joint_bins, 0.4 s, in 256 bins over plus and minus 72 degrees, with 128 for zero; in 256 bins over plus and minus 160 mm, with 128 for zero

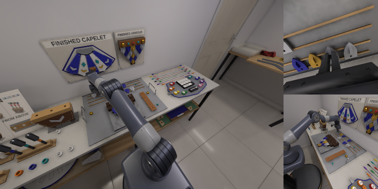R joints -14 71 28 -3 70 15, 749 158 47, 20 0 -98, 2 100 0, 8. Torso joints 468. Base. Camera 13 116 675, 61 -33 -72, -48 -88 0

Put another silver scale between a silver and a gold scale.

130 100 175 128 109 127 11 128 128 128 128
